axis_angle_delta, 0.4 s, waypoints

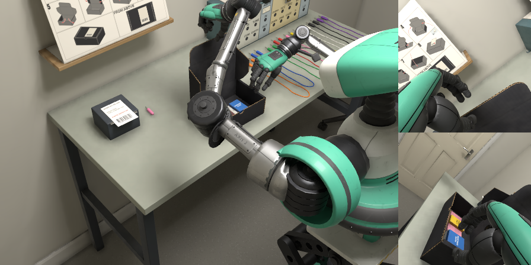R 528 -144 952, 10 37 -93, 1 93 37, 32, tips 15 24 125, 23 70 126, 6 70 125, -10 40 66, -21 39 59. L 646 -25 1155, 26 0 -96, -96 1 -26, 30, tips 15 -24 124, 24 -69 125, 6 -69 126, -10 -40 66, -22 -39 60. Base. Camera -269 771 1862, 57 -46 -68, -63 -78 0

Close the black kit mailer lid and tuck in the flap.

right position: 0.1 0.0 -4.5; gripper: 3.2; thumb: 0.0 0.0 0.0; index: 0.0 -0.1 0.0; middle: 0.0 0.0 0.0; ring: -0.1 0.0 0.0; little: 0.0 -0.1 -0.1
left position: 0.7 -0.1 -3.9; rotation: 0.02 -0.01 -1.00 0.5; gripper: 2.9; thumb: 0.0 0.0 0.0; index: 0.0 0.0 0.0; middle: 0.0 0.0 0.0; ring: 0.0 0.0 0.0; little: 0.0 0.0 0.0
base: 0.0 0.0 0.0
